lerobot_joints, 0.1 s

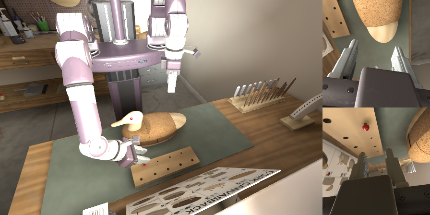R joints 2 76 17 51 -124 -57 -131, 549 -52 96, -4 70 -72, -100 2 7, 32. L joints -12 25 -1 123 -1 34 -100, 397 120 311, 0 1 -100, -92 39 0, 59. Torso joints 859. Base. Camera 871 -131 644, -69 31 -65, 37 93 4
{"right_j1.pos": 2.1, "right_j2.pos": 75.7, "right_j3.pos": 17.4, "right_j4.pos": 51.5, "right_j5.pos": -123.8, "right_j6.pos": -56.7, "right_j7.pos": -131.0, "right_grip.pos": 34, "left_j1.pos": -11.9, "left_j2.pos": 24.5, "left_j3.pos": -1.4, "left_j4.pos": 122.5, "left_j5.pos": -0.6, "left_j6.pos": 34.3, "left_j7.pos": -100.4, "left_grip.pos": 63, "t1.pos": 858.9, "forward.pos": 0.0, "left.pos": 0.0, "turn_left.pos": 0.0}

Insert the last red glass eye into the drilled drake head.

{"right_j1.pos": 2.2, "right_j2.pos": 76.0, "right_j3.pos": 17.9, "right_j4.pos": 50.7, "right_j5.pos": -122.8, "right_j6.pos": -55.4, "right_j7.pos": -134.5, "right_grip.pos": 34, "left_j1.pos": -11.9, "left_j2.pos": 24.5, "left_j3.pos": -1.4, "left_j4.pos": 122.5, "left_j5.pos": -0.5, "left_j6.pos": 34.3, "left_j7.pos": -100.4, "left_grip.pos": 63, "t1.pos": 858.9, "forward.pos": 0.0, "left.pos": 0.0, "turn_left.pos": 0.0}
